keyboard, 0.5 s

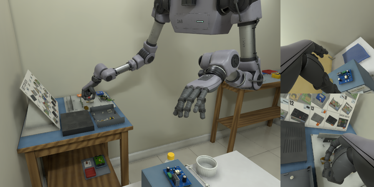R -334 498 1220, 7 98 -16, -97 11 22, 0, tips 16 36 108, 21 52 109, 5 43 68, -12 41 60, -27 39 54. L 162 273 564, -18 93 -33, 80 34 50, 96, tips 15 12 123, 26 -105 124, 5 -106 125, -16 -106 122, -40 -102 103. Base. Camera 566, 0 34 94, 100 -1 0

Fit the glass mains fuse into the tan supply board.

R> d66 s101 i3 q16 l4 middle 0 1 -1
